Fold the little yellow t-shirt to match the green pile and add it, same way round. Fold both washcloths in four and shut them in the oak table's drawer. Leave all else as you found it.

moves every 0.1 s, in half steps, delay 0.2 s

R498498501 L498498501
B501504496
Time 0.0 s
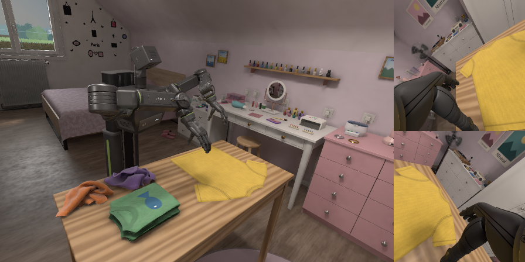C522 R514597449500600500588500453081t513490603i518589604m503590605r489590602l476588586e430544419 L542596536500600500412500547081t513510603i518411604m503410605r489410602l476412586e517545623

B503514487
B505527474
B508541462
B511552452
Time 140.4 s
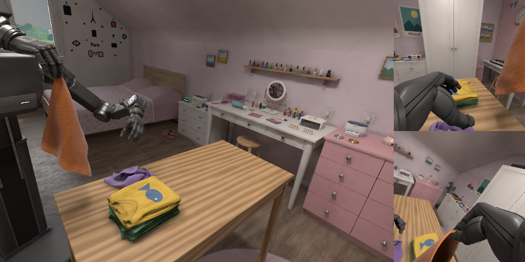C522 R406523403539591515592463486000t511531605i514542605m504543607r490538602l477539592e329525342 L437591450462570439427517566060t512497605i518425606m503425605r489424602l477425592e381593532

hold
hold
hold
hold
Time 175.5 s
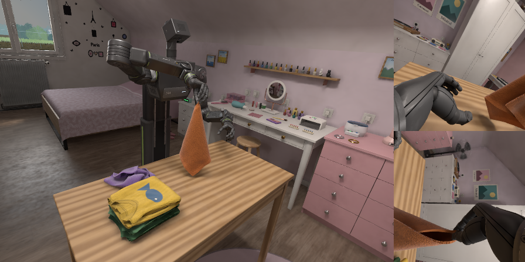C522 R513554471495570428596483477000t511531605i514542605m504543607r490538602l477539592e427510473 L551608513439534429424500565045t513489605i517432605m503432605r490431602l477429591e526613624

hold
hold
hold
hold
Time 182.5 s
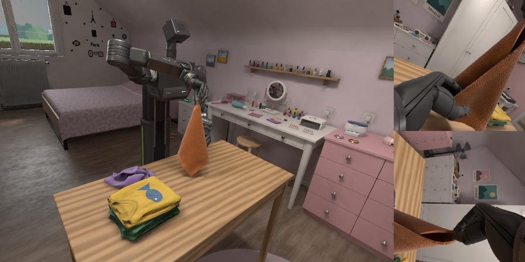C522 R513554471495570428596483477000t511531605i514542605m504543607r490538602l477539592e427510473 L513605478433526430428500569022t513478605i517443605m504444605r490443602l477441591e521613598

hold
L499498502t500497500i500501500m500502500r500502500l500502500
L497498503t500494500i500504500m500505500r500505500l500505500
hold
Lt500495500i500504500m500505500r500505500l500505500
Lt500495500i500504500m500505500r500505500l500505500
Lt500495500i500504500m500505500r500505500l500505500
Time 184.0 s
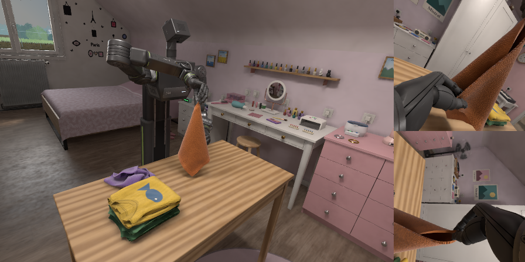C522 R513554471495570428596483477000t511531605i514542605m504543607r490538602l477539592e427510473 L513605478433526430428500569001t512468606i518454606m503456607r489459602l477457592e520613598

Lt500486496i499505498m501505497
Lt501479494i499507497m501506496
Lt502473491i499510496m501507496
Lt502474491m501508496
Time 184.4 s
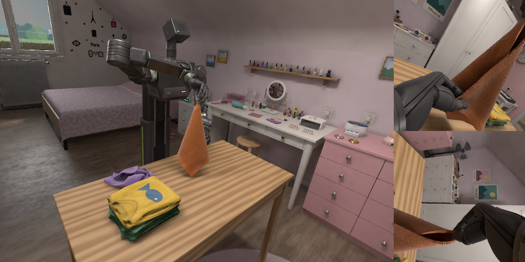C522 R513554471495570428596483477000t511531605i514542605m504543607r490538602l477539592e427510473 L513605478433526430428500569000t513469606i518456606m503458607r489462602l477460592e520613598

hold
Li497513495
Lt501476491
hold
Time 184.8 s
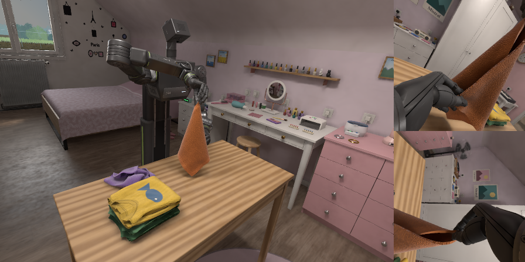C522 R513554471495570428596483477000t511531605i514542605m504543607r490538602l477539592e427510473 L513605478433526430428500569000t514466606i520454607m504456607r489462602l477460592e520613598

hold
hold
hold
hold
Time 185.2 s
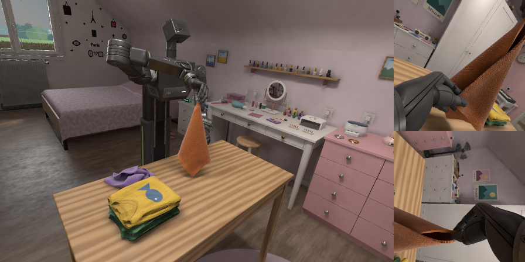C522 R513554471495570428596483477000t511531605i514542605m504543607r490538602l477539592e427510473 L513605478433526430428500569000t513465606i516454607m504456607r489462602l477460592e520613598

hold
hold
R501498504500502500500e505488505 L507496511502500499500
R502498506500504500500e513476511 L513494517
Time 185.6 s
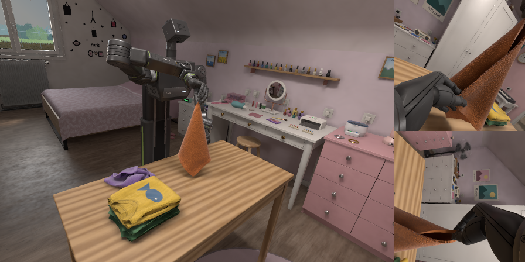C522 R513554471495570428596483477000t511531605i514542605m504543607r490538602l477539592e427510473 L513605478433526430428500569000t513465606i516454607m504456607r489462602l477460592e520613598

R505498509500506500500e521466515 L521494525503500497500
R505498511500508500500e524460518 L524492529
R505498511500510500500e529456521 L529490531503502497500e546496525
R505500511500512500500e532454525 L532488535503502497500e561490527
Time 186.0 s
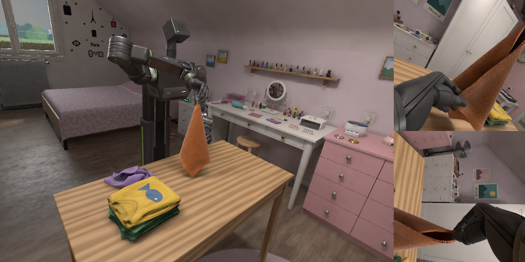C522 R513554471494570429595483475000t511531605i514542605m504543607r490538602l477539592e428507474 L515605480434527430427500569000t513465606i516454607m504456607r489462602l477460592e521613599

R505500511500512500500e534452528 L535486536503502495500e574486530
R507500511498514501500e537452529 L538484540505502495500e568484531
R508500512498514501500e542454532 L540482541505502495500
R506498513500514500500e540454535 L540478541505502495500
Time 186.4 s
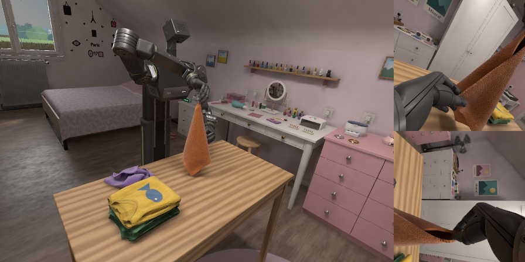C522 R514554472489570429594483469000t511531605i514542605m504543607r490538602l477539592e433500477 L520603485434530431428500569000t513465606i516454607m504456607r489462602l477460592e529612603

R506500513500516500500e541456537 L542476540505502495500
R506500513502516499500e541460537 L544474542506502492500
R508502512501518498500e543464538 L546470541508502490500
R508504512501518498500e545468536 L548466541507502488500
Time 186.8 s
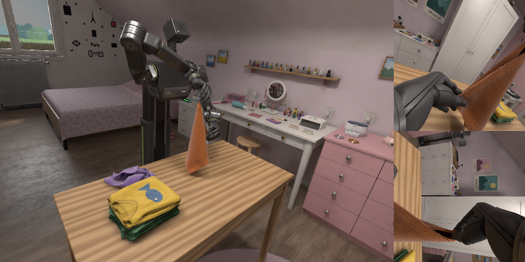C522 R515554474484570430591483462000t511531605i514542605m504543607r490538602l477539592e439493482 L526600491434534433429500570000t513465606i516454607m504456607r489462602l477460592e538610609

R508506512501520498500e545472537 L550464540509502487500
R508508512503520497500e545476536 L550462540508502485500
R508510512503520497500e545480536 L550458540508502485500
R508512512503520497500e544484534 L550454538508504485500
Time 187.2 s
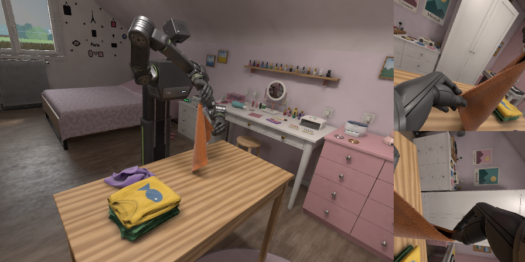C522 R516555475478571433586482453000t511531605i514542605m504543607r490538602l477539592e446488488 L535596498436541435429502571000t513465606i516454607m504456607r489462602l477460592e546606613

R508512512504518499500e544486532 L547452537508504485500e566450524
R508512512504518499500e543490530 L545452536508502485500e566446522
R507512511503518497500e538492527 L542452532508502485500
R505514511503516497500e535496524 L537450531508502485500
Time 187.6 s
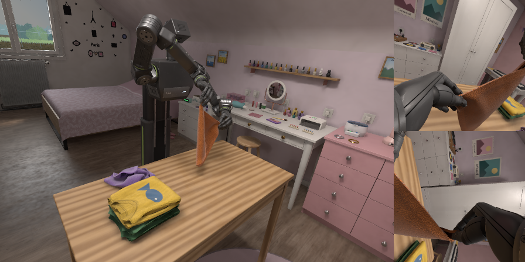C522 R517557477471572437581483443000t511531605i514542605m504543607r490538602l477539592e453485494 L543589504438549438431504572000t513465606i516454607m504456607r489462602l477460592e556600617

R505516509503516497500e532500520 L534450528508502485500
R503516510503514497500e529502517 L532448527508502485500
R503516510503512497500e528504513 L529448523508502485500
R503516510505512495500e526504512 L527450522508502485500
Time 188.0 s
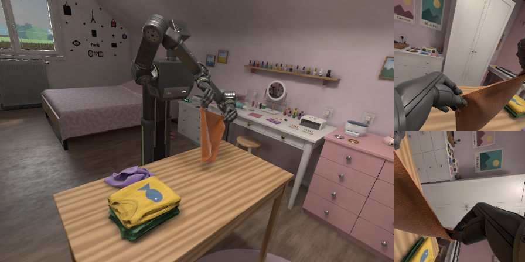C522 R518560479467574441575483436000t511531605i514542605m504543607r490538602l477539592e459484498 L549582508442556441432506573000t513465606i516454607m504456607r489462602l477460592e564592619

R503518510505510497500e525504514 L522452521508502485500
R502518508503510497500e526502518 L522452519508502485500
R502516508503510497500e524500520 L519454518507500488500
R502514506503510497500e524498520 L516456514507500488500
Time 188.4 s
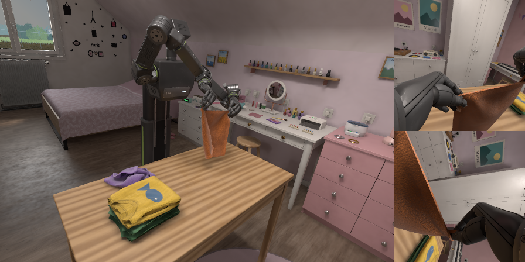C522 R519563481465576445570483431000t511531605i514542605m504543607r490538602l477539592e463484500 L554574512446563444433508574000t513465606i516454607m504456607r489462602l477460592e570586620

R502514506503508497500e522498521 L514462513506500490500
R499512504501506498500e520498520 L509466512506502490500
Re512498515
L501486504
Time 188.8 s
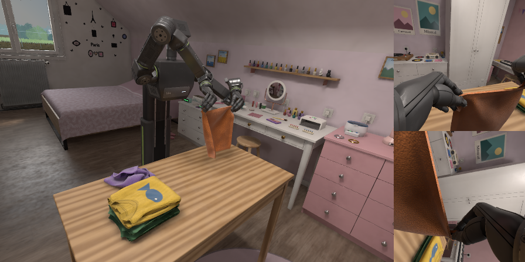C522 R520565482463577448567483427000t511531605i514542605m504543607r490538602l477539592e466483503 L557568514451569447434510574000t513465606i516454607m504456607r489462602l477460592e574580619

R496500501
hold
hold
R496500501500502500500
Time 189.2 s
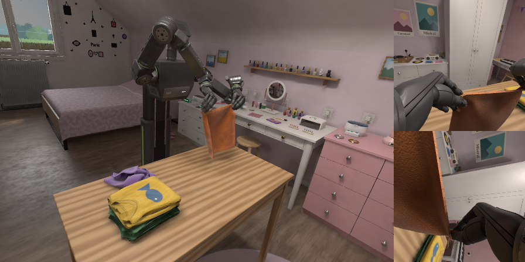C522 R520566482463577448566483427000t511531605i514542605m504543607r490538602l477539592e468483505 L558566515452570448434510575000t513465606i516454607m504456607r489462602l477460592e576578619

hold
hold
hold
hold
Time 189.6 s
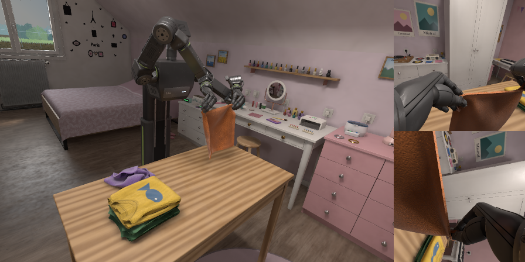C522 R520566482462577449565483426000t511531605i514542605m504543607r490538602l477539592e468483505 L558566515452570448434510575000t513465606i516454607m504456607r489462602l477460592e576578619

hold
hold
hold
hold
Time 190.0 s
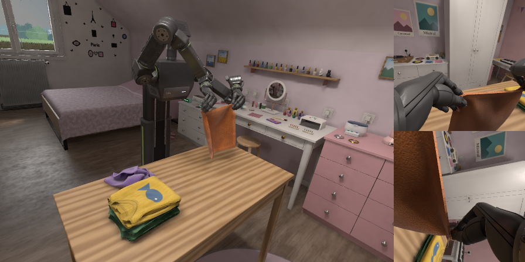C522 R520566482462577449565483426000t511531605i514542605m504543607r490538602l477539592e468483505 L558566515452570448434510575000t513465606i516454607m504456607r489462602l477460592e576578619

hold
hold
hold
hold
